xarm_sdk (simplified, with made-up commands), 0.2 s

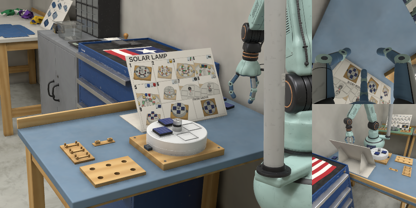R 325 -179 130, 0 1 -100, -10 100 1, 71, tips 0 -44 147, 38 22 147, -38 22 146. Base. Camera -690 1097 655, 73 -59 -34, -62 -78 4
arm.set_servo_cartesian([325.0, -179.2, 130.1, 179.6, -0.2, -174.5])
arm.set_gripper_position(426)
arm.move_thumb(0.0, -44.1, 146.8)
arm.move_index(37.6, 21.6, 146.7)
arm.move_middle(-37.7, 21.8, 146.5)
base.move(0.0, 0.0, 0.0)

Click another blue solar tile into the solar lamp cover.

arm.set_servo_cartesian([325.4, -178.7, 130.0, 179.6, -0.2, -174.5])
arm.set_gripper_position(428)
arm.move_thumb(0.0, -44.4, 147.0)
arm.move_index(38.2, 22.0, 146.9)
arm.move_middle(-37.9, 22.5, 147.0)
base.move(1.5, -12.0, 0.0)
